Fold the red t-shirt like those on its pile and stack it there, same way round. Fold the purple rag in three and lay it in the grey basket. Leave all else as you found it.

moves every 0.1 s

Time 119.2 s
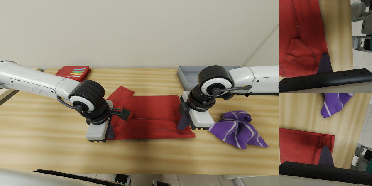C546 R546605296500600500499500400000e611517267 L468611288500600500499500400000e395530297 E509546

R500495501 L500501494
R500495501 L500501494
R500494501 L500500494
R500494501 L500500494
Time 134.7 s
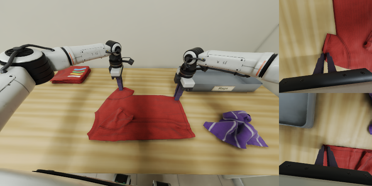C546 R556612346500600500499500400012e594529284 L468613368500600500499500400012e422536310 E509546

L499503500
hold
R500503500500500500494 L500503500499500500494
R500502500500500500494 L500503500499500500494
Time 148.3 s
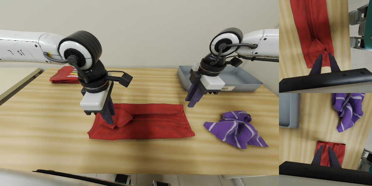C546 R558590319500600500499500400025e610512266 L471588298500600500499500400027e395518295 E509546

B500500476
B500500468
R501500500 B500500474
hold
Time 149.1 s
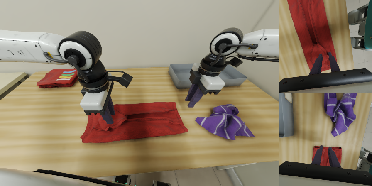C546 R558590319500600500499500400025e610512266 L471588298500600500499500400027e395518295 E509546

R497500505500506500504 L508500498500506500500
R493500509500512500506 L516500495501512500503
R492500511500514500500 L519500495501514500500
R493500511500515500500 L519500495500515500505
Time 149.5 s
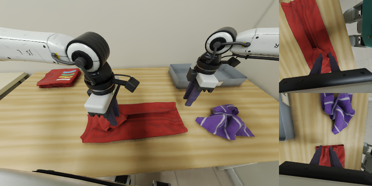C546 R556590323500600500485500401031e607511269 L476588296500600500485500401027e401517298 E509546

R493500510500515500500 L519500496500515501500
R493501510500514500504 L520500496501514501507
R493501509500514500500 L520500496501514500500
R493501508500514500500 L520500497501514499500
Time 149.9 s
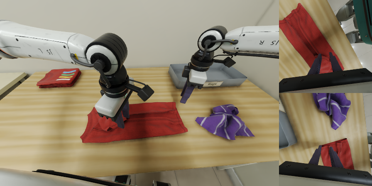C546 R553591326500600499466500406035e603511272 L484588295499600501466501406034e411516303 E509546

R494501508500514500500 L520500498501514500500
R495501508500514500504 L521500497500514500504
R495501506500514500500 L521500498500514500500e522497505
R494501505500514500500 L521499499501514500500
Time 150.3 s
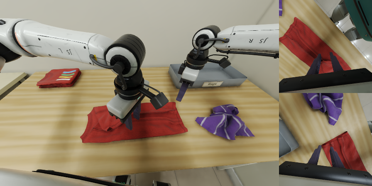C546 R551591330500600499444499417039e599511275 L494588294499600502444501417038e421516306 E509546

R495501504500514500500e492496504 L521499499501514500500
R496501504500514500504 L522500499500514500504
R496501503500514500500 L522500501500515500500
R497501501499514500500 L522500501501514500500
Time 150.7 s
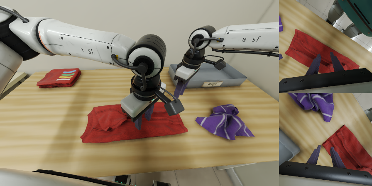C546 R549592332500600499427499432043e596510277 L504588293499600503427501432042e431516308 E509546

R497501500499513499500 L523501501501513500500
R497502500500512499500 L525502502501512500500
R497502500500511500500 L528503504500511500500
R497502499500511500500 L530504504500511500500
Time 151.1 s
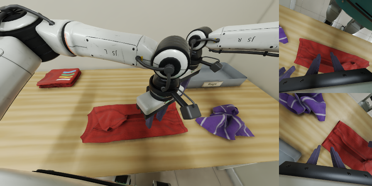C546 R547592332500600498415499447043e595510277 L515589294499600504415501447042e442517308 E509546

R497503499500511500500 L531505503500511500500
R497504499500511500500 L531506504501511500500
R498504499500511499500 L532507505501511500500
R498504498500511499500 L531508504501511499500
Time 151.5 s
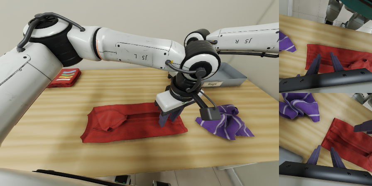C546 R546594331500600498407499462043e594510278 L529591296499600504407500462042e456520307 E509546

R497504499500511500500 L529508503500511499500
R497505499499512500500 L526508504500512500500
R498505499499512500500 L523508504501512500500
R499505499500511500500 L520509503501511500500
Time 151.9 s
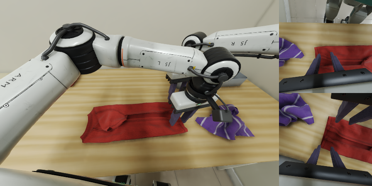C546 R545596331500600497402499479043e593510278 L540595298499600505402500479042e466523305 E509546

R499506499500511500500 L515508502501511500500
R499506500500510499500e496498501 L510508502501510500500
R499506500500506499500e496498501 L506508502500506500500
R499506500500502500500 L503508501
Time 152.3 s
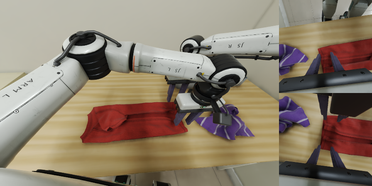C546 R544598331501600497400500493043e592510279 L545599299499600505400499493042e471526303 E509546

R500507499 L502508500
R500508499 L502508500
R499509500 L501508501
R499509500 L501508501
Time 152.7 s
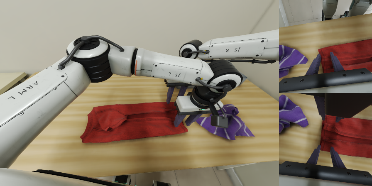C546 R544602330500600496400500493043e592511280 L546602299499600505400500493042e472528303 E509546

R500509500 L501509501
R500509500 L501509500
L500505500
R500502500
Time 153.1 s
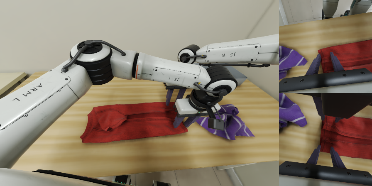C546 R544605330500600496400500493043e591513280 L546605299499600505400500493042e473530303 E509546

R500500500
hold
R500500500 L500500500
R500502500 L500503500
R499505500 L500505500
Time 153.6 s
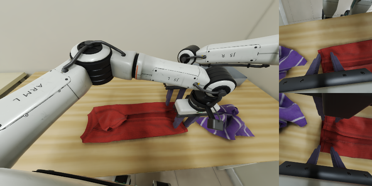C546 R544606330500600497400500493043e592513281 L546606299499600505400500493042e472530303 E509546

R499507500 L500506500
R499506500 L500507500
R499506499 L500507500
R499506499 L500506500
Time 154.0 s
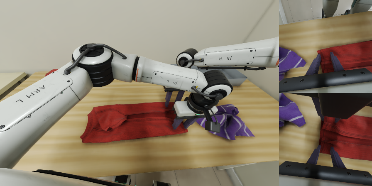C546 R544609330500600496400500493043e591514281 L546609299499600505400500493042e473531303 E509546

R499507500 L499506500
R499507500 L499506500
R499506500 L500506500
R499505499 L500506500
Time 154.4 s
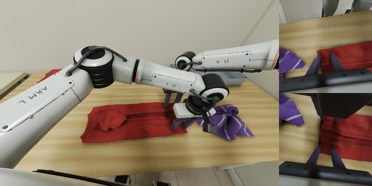C546 R543611330500600497400500493043e591516282 L546612299499600505400500493042e473533303 E509546

R500504499 L500504500
hold
hold
R499503499500500500494 L500502500500500500495
hold
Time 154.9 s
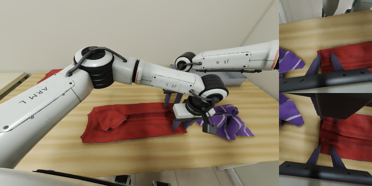C546 R543612330501600497400500493043e591516282 L546612299500600505400500493042e473533303 E509546

L500502500500500500495
R500503500
hold
hold
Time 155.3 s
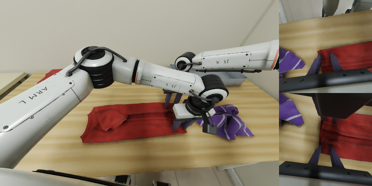C546 R543612330501600497400500493037e591516282 L546612299500600505400500493037e473533303 E509546

R500503499499500501495 L499502500500501500494
hold
hold
hold
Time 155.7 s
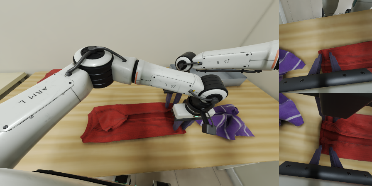C546 R543611330500600497400500493032e591516282 L546612299500600506400500494031e472533303 E509546

R500503500500500500495 L500502500500500500496
hold
hold
R500503499499500500495 L500502501500500501495
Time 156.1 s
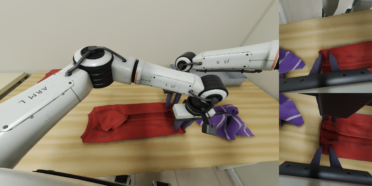C546 R543611330500600497400500493023e591516282 L546612299500600506400501494023e472533304 E509546

hold
hold
hold
R500503500500500500495 L499502501500500500495
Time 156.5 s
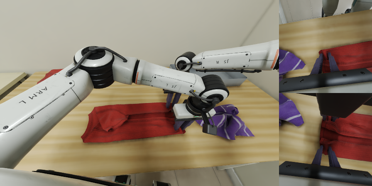C546 R543611330500600497400500494018e591516282 L546612299500600506400500494018e473533303 E509546

hold
hold
hold
R500503499499500500491 L500502500500500500491
R500503499499500500491 L500502500500500500491
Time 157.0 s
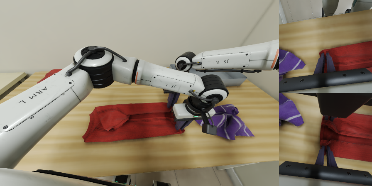C546 R543611330500600497400500494010e591516282 L546612299500600506400500494009e472533303 E509546

R500503500500499500495 L500502501500500500495
R500503500500499500495
hold
hold
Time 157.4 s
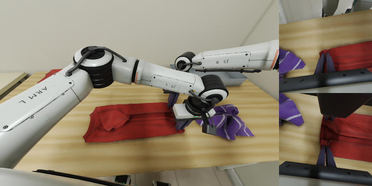C546 R543611330500600497400500493005e591516282 L546612299500600506400501494004e472533303 E509546

hold
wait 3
R500499499 L499498500
R500495499 L499494500
R500491500 L499491501500500501490
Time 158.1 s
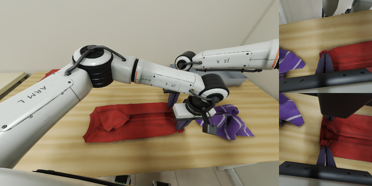C546 R543610330501600497400500493005e591515282 L546611299500600506400500494004e472532303 E509546

R499489500 L499489500
R499490500 L499489499
R498490500 L498489500
R498489500 L497489500
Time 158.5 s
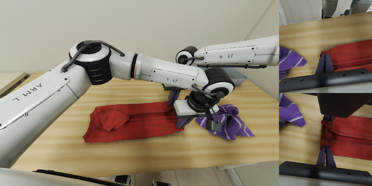C546 R542606330500600497400500493005e591513281 L545606299499600506400500494003e472530303 E509546

R497488500 L497488500
R496488500 L497488499
R495488500 L495488499
R494487499 L494488500
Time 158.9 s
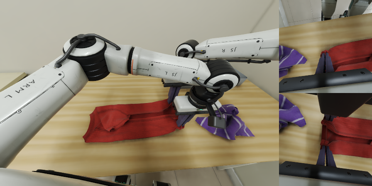C546 R541601330500600497400500493005e590511280 L544601298499600506400500494003e470527304 E509546

R494487500 L494487500
R494487500e495492499 L494487499
R494488499e495492499 L493488499
R496492499e497495499 L495492499
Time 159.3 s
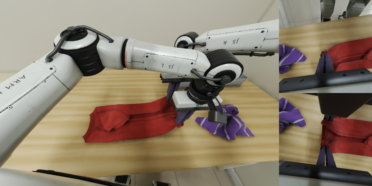C546 R538595330501600497400500493005e588508280 L541595298499600506400500494003e467524304 E509546

hold
hold
hold
hold
hold
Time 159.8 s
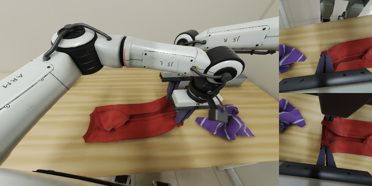C546 R538594330500600497400500493005e588507280 L540594298499600506400500494003e467523305 E509546

R495491500 L496492500500500499500
R490483499 L491483499
R487479499500500499500 L487479499
R486480499 L486480499
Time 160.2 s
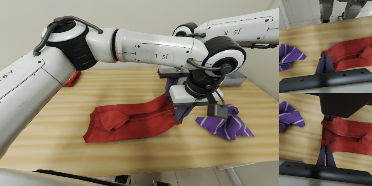C546 R534588329501600497400501493005e586505280 L537588298500600506400501494003e463520305 E509546

R486482499500500499500 L485481499499500499500
R485482498 L484482499
R482482498500500499500 L482483499500500499500e481488501
R481483498500500499500 L481483498
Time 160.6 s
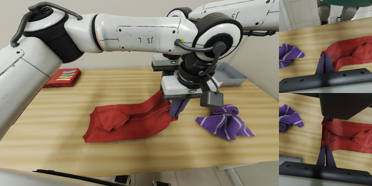C546 R527580329502600497400502493005e580501280 L530580298502600506400503494003e454516306 E509546

R479483498500500498500 L480483498500500499500
R478483499 L478484498
R478486499500500499500 L477486498500500499500
R478489498500500498500 L478488498500500499500
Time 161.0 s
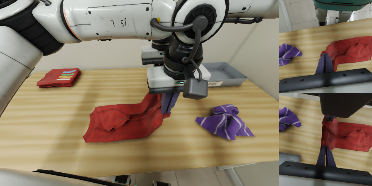C546 R518573328504600497400504493005e571498281 L521573297504600506400505494003e444512307 E509546

R478491498 L478491498500500499500
R479493498500500499500 L479493498
R480494498 L480494498499500499500
R480494498501500499500 L480494498
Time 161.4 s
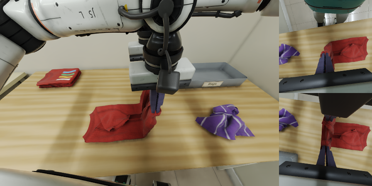C546 R508569327506600496400506493005e562498282 L511569296506600506400507494003e434512307 E509546

R479495499 L479495498500500499500
R479496499500500499500 L479496498
R480498498500500499500 L480497499500500499500
R481499498500500499500 L482498499
